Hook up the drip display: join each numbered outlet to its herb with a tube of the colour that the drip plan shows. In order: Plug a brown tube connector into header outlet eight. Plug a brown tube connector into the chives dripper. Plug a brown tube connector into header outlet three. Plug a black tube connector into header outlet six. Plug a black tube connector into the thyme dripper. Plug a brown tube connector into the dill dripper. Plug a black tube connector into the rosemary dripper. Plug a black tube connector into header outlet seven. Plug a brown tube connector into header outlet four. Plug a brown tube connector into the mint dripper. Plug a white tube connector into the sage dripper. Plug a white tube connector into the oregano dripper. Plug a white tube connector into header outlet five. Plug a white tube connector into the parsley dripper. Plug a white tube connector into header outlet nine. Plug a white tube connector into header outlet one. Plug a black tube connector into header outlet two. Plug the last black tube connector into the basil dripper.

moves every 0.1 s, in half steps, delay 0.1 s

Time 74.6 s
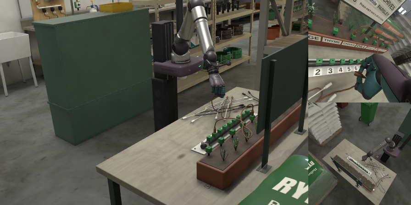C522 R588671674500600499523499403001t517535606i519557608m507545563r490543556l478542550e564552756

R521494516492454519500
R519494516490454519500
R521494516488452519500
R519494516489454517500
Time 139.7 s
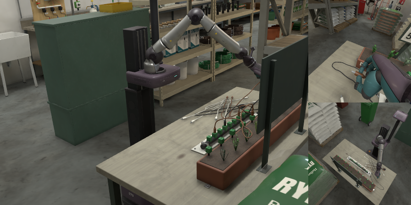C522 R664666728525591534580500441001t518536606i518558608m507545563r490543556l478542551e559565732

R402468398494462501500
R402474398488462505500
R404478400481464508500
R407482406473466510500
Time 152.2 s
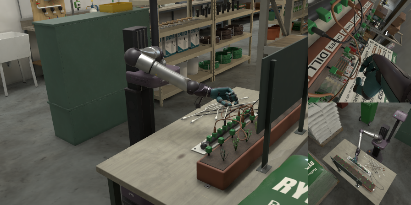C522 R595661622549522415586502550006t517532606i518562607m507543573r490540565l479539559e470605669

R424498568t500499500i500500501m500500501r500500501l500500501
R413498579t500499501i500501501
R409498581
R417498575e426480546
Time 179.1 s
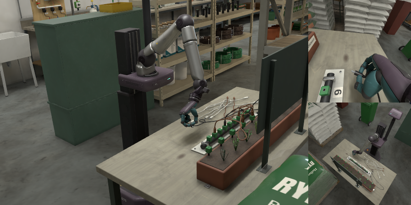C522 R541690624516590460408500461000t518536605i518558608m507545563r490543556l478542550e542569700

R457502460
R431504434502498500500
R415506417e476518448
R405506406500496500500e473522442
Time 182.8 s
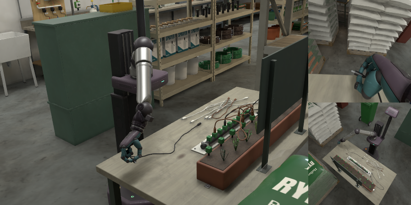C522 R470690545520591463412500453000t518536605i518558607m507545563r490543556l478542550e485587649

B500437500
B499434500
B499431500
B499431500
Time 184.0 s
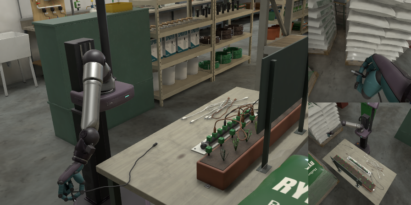C522 R420691488520591463412500453000t518536605i518557607m507545563r490543556l478542550e435587592

B500487500
hold
hold
hold
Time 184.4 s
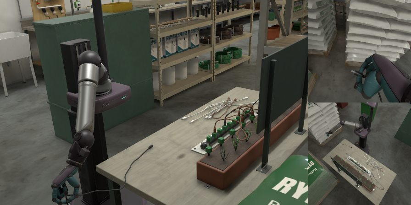C522 R417690485520591463412500453000t518536605i518558607m507545563r490543556l478542550e430587587

hold
hold
hold
hold
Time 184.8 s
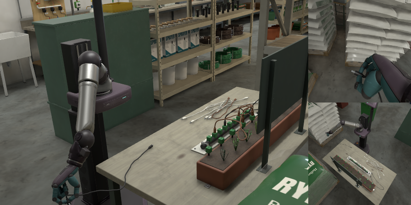C522 R417691485520591463412500453000t518536605i518558608m507545563r490543556l478542550e430588587

R511472513500498500500
R522444524498494502500
R535410537498484502500
R542394546496472504500
R546396550496462506500
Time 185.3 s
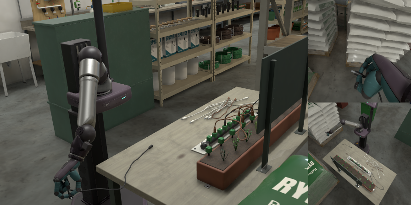C522 R421682488521591463414499448000t518536605i518558608m507545563r490543556l478542550e431577592

R550410552493456507500
R552430554493452509500e527434562
R554446553495450510500e549448558
R554462553495452510500e584470553
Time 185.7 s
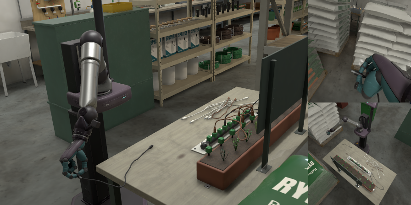C522 R428669495525590465427494432000t518536605i518558607m507545563r490543556l478542550e433567601

R554472553497454510500e618492552
R556478555497454510500e626508551
R557480557497454510500e600506548
R559482557497452510500e565498543
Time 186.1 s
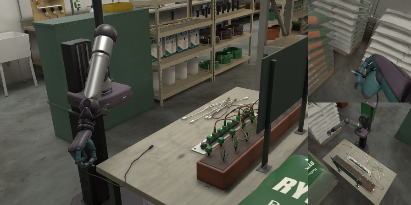C522 R437664503528591471448489415000t518536605i518558608m507545563r490543556l478542550e450564609

R559484557495452510500e537490539
R561488557497450512500
R563490557499450512500
R563490557501452514500
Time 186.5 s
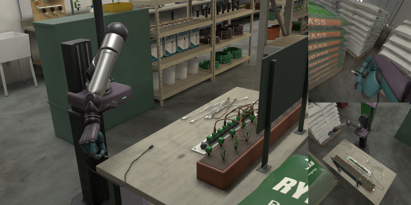C522 R447661512530593477474485405000t518536605i518558608m507545563r490543556l478542550e459563616

R563488557501452516500
R561490557502454520500
R562490555502456522500
R558490553502458526500
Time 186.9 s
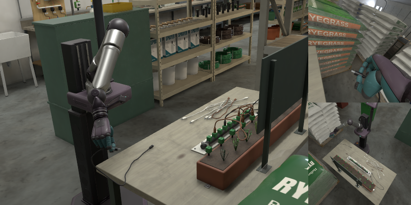C522 R458660522526595485502484401000t518536605i518558608m507545563r490543556l478542550e459559622

R556490553500460530500
R554490551497460532500
R554490551497462534500
R554490549495462534500
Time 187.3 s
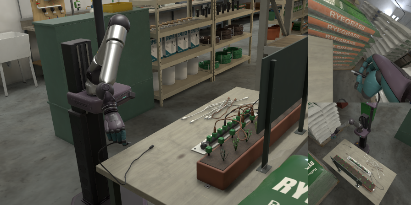C522 R467659530513599490527487405000t518536605i518558608m507545563r490543556l478542550e461556628

R554490549495462534500
R554490549493462532500
R554490549493462532500e522494548
R554490551491462531500e522494550
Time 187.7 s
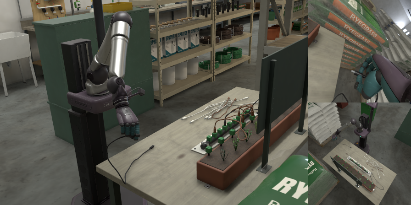C522 R475657538497599488549491413000t518536605i518558608m507545563r490543556l478542550e463554636

R554490551489460531500e520494550
R554492551490460529500e514494547
R554490551488458527500e510494545
R556490551488458525500
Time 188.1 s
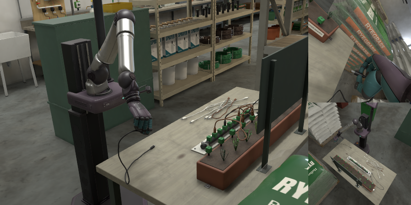C522 R484656546483597481567497426000t518536605i518558608m507545563r490543556l478542550e466553644

R556490551486458525500
R556492553486458523500
R554492553486456521500
R554492553486456519500
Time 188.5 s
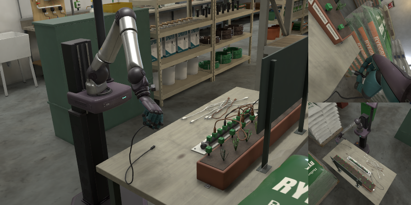C522 R493654553475592469583504444000t518536605i518558608m507545563r490543556l478542550e466551651

R556490553485456517500
R556490553483454515500
R556490553483454513500
R554490553483454509500
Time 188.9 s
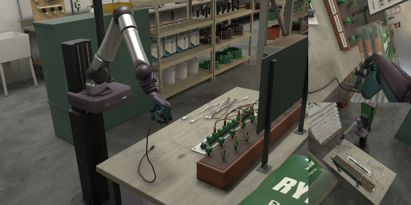C522 R504652562476585453595510469000t518536605i518558608m507545563r490543556l478542550e461547654

R556490553483454507500
R550492546484456505500
R545492540486462503500
R539490533488466501500
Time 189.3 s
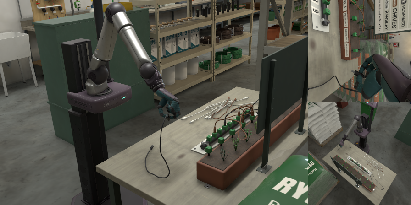C522 R513652569484580442599512490000t518536605i518558608m507545563r490543556l478542550e453545649

R546490530488466499500
R556490529486460497500
R567492520484456495500
R574490508483454491500
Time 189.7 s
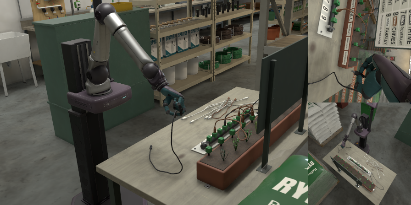C522 R520651574496575434599513509000t518536605i518558608m507545563r490543556l478542550e443544638

R577492490481454488500
R579494472479456484500
R580498450478460480500
R578500428474464474500e449626337
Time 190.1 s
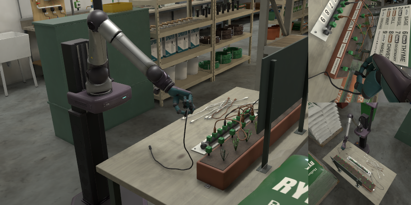C522 R535650572520566428593510535000t518536605i518558608m507545563r490543556l478542550e435555614

R578508412472474472500e457652342
R576518402470484469500e472670355
R565538413474492474500e488670383
R547562436480496480500
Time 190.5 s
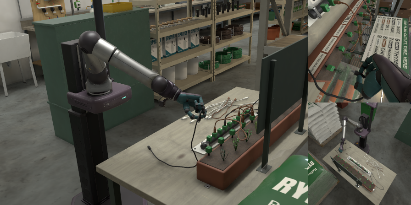C522 R548650560538553424588504546000t518536605i518558608m507545563r490543556l478542550e430572596

R529576464487498487500
R513578485
R506568497
R500556500
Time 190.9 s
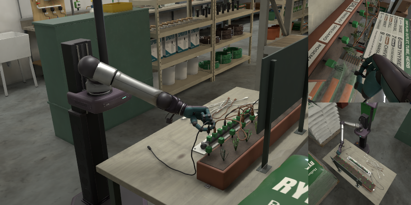C522 R554660551543542420588500547000t518536605i518558608m507545563r490543556l478542550e430594584

R500544502
R500534500
R500524502
R498514502
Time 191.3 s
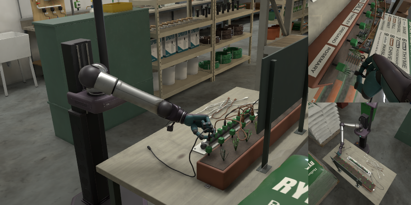C522 R554668550543541420588500548000t518536605i518558608m507545563r490543556l478542550e430603581

hold
R498502502
Re500508498
hold
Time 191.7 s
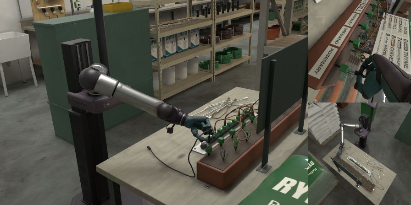C522 R554670550543541420588500548000t518536605i518558608m507545563r490543556l478542550e430604581

hold
hold
R498504502491500493500
R498510502483500489500
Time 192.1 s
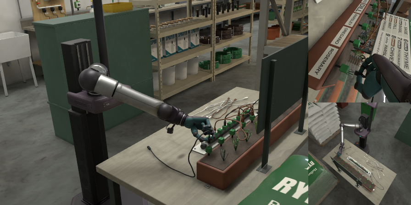C522 R554670550543542420588500548000t518536605i518558608m507545563r490543556l478542550e430605580

R496514502483500489500
R498510500
R498508500
R498508502
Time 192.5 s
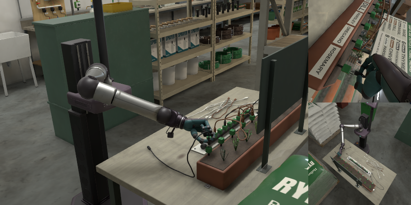C522 R554672550545533417588500548000t518536605i518558608m507545563r490543556l478542550e427614579

R498510502
R498510502
hold
hold
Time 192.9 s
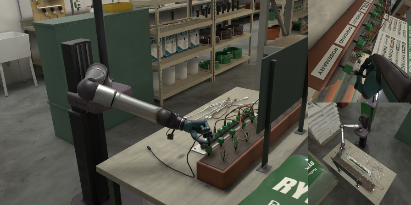C522 R554673550545532417588499548000t518536605i518558608m507545563r490543556l478542550e427616578

hold
R500508500
R500514500
R500520500500500498500
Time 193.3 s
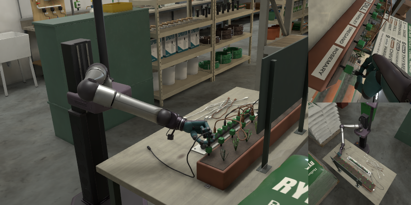C522 R554673550545532417588499548000t517536605i518558608m507545563r490543556l478542550e427616578

R498520500
R498520502
R498518502
R498518502502500500500e494526498
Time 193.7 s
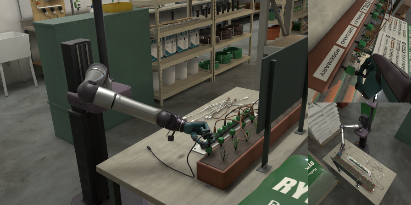C522 R554675550546532417588498547000t516537605i518558608m507545563r490543556l478542550e427619578

R498512502e490520499
R496512504e494518500
R496512504500500498500e494514500
Re494510500
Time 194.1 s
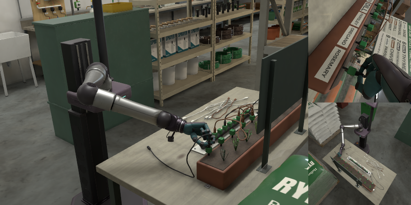C522 R554676550546532417588498547000t516537605i518558608m507545563r490543556l478542550e426621578

hold
hold
hold
R498504504
R498500504t503512493i503487493
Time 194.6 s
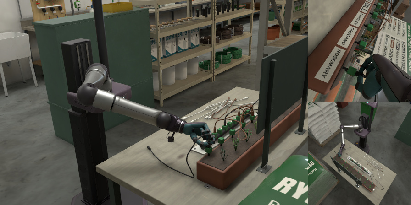C522 R554676550546531417588497547000t516537605i518558608m507545563r490543556l478542550e426622578

R498498504t501504498i501495498
Rt500499500i500501500
Rt500497501i500503500
Rt499495501i499505500
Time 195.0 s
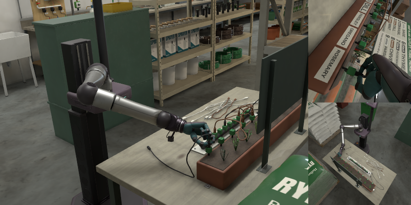C522 R554675551546532417588497547001t516535605i518558608m507545563r490543556l478542550e426620578

hold
Rt500498500m500500501r500499501l500500501
Rt501499500i500501500m500499505r500498504l500498504
R498498504i500501500m500500506r500499503l501497504
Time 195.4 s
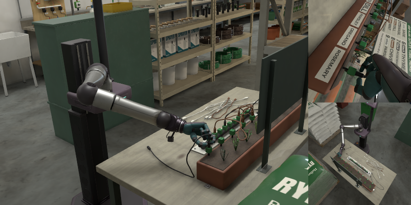C522 R554676551546532417588497547008t515531606i518563608m507545563r490543556l478542551e426621578

R493498511t502499500m500500506r500499507l500499504
R486496521m500500506r500499505l500500502
R479492534r500500504l500500502e486490501
R474486544m500499504r500500502e486480501
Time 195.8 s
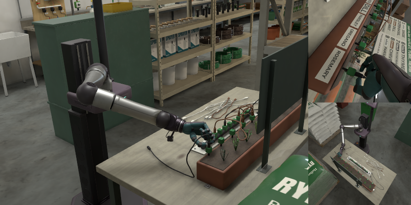C522 R553676552546532417588497547009t517530606i518564608m507545570r490541563l478540555e425620578

R472466550r500500502l501500502e482460502
R474440552e485434507
R476426546l500500502e487420511
R479422536e485420513
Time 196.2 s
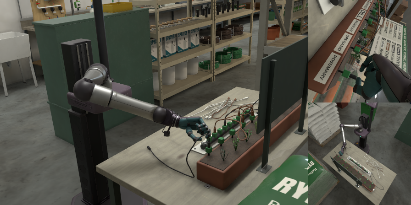C522 R549671559546532417588497547009t518530606i518564608m507543574r490541565l479540557e422614578

R486442523e491440511
R493466511l501500501e496470506
hold
hold
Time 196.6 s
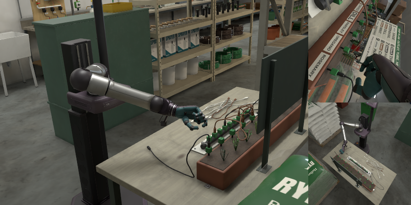C522 R547661564546532417588497547009t518530606i518564608m507543574r490541566l479539559e420604580

hold
hold
R475498516t500502500i500498499
R451500530502500502500t500504499i501496498m500500498r500500498l500500499
R422502546508500505500t500501500i500498500m499500500r500499500l500499500e441474509
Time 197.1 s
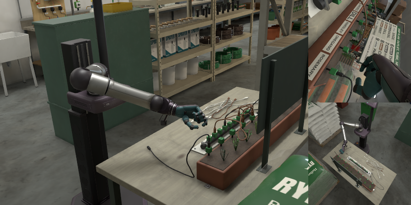C522 R546661565546532417588497547008t518531606i518563608m507543574r490541566l479539559e418603580

R409504553515500509500t500503499i500497499m500500499r500500499l500500499e434460517
R414508549525502514500t500499501i500501501m500500501r500500501l500500501
R428512540535502519500r500500501
R441516533540502521500
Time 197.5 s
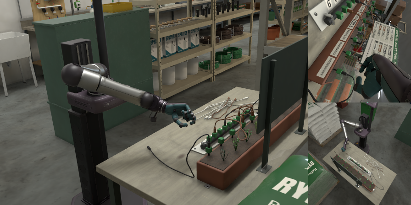C522 R533662572544539419588497547004t518533606i518561607m506543573r490540565l479539559e410598583

R450520528542502524500
R452520528542502524500
R452522526542504524500
R452520526544504524500
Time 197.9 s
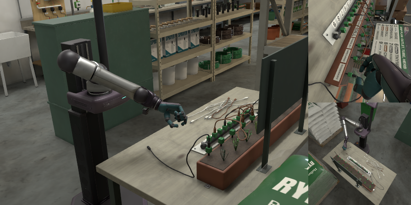C522 R524666577537561430589498546006t518532607i518562608m506543574r490540566l479539560e408584589

R454522526544502524500
R454520526544502524500
R454522528544502524500
R454520528544504522500
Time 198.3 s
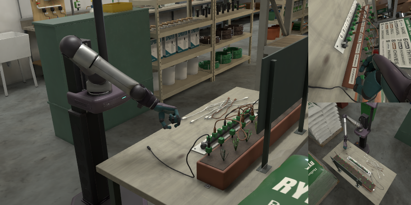C522 R516670582527581448590498544006t518532607i518562608m506543574r490540566l479539560e411570597

R454520526544504522500
R454520524544504522500e553456542
R452522526544502522500e555466535
R454522526544502522500e550480524
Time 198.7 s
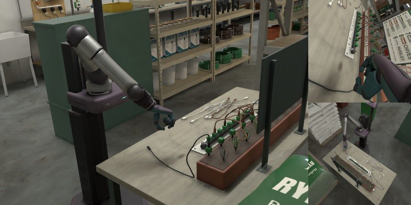C522 R509675587516594469591498542006t518532607i518562608m506543574r490540566l479539560e418561604

R452522526544502522500
R452524524544502522500
R452526524542502522500
R456532524544502522500
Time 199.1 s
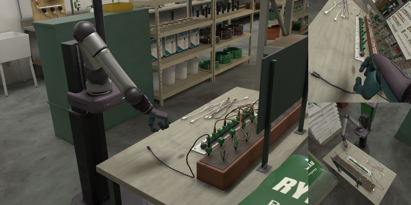C522 R501679592504600493591499541006t518532607i518562608m506543574r490540566l479539560e425559607

R458536523544502522500
R462542521544502522500
R464548519543502520500
R466560519541502517500
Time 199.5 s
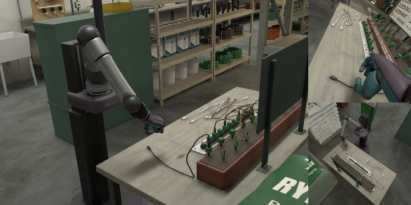C522 R494684597493598518592499539006t518532607i518562608m506543574r490540566l479539560e429564603

R466572519535502515500
R470576518523502512500
R475568516
R483546511504500502500
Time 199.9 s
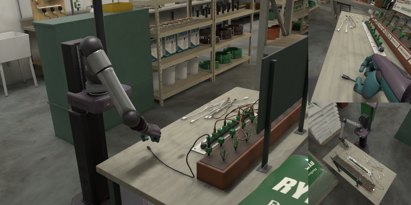C522 R488695601485591538593499538006t518532607i518562608m506543574r490540566l479539560e432575594

R489524507
hold
hold
hold
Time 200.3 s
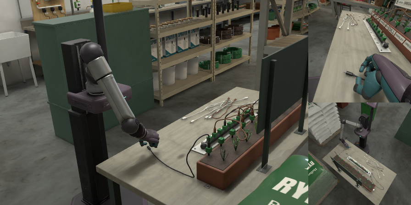C522 R486701602484590540593500538006t518532607i518562608m506543574r490540566l479539560e432580591

R499512518
R499526536500498500500
R498536548500496500500
R498538546498496500500e515522489
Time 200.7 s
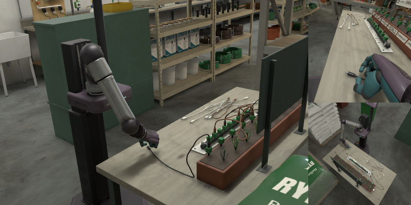C522 R486704606484590540592500539006t518532607i518562608m506543574r490540566l479539560e433582590

R497538536
R498534524
R497532514
R497528508
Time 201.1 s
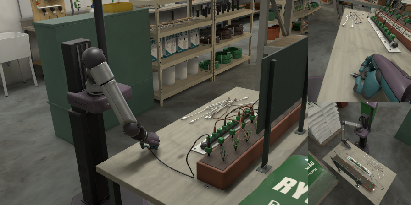C522 R486710611483591539592500540006t518532607i518562608m506543574r490540566l479539560e434585588

R498522504
R500518502
hold
R500506500
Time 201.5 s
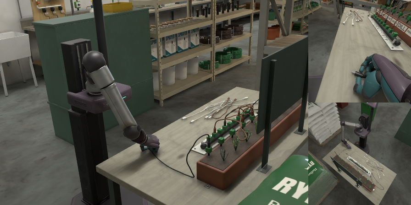C522 R486713611483591539592500540006t518532607i518562608m506543574r490540566l479539560e435588587

hold
hold
R498498502t499500500
R498496502i499500500
hold
